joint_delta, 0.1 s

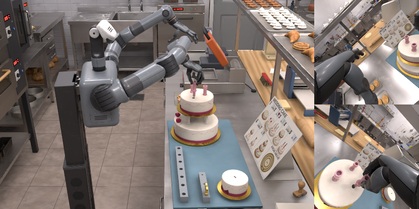R joints 114 17 -84 66 -101 86 -94, 550 169 365, 0 -1 -100, 97 -24 0, 15, tips 17 32 123, 25 63 125, 6 63 125, -14 42 56. L joints 35 96 -5 87 102 -82 -8, 545 513 482, 0 0 -100, -96 27 0, 96, tips 17 37 106, 32 -130 106, 6 -131 107, -20 -130 104. Torso joints 813. Base. Camera 148 -1612 1138, 10 89 -45, 99 -12 -2

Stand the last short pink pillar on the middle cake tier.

R500495499500499500506486t501513496i499493498m500494497r500500500 L499500500499500500499500t500500500i500500501m500500501r500500500 B500500500
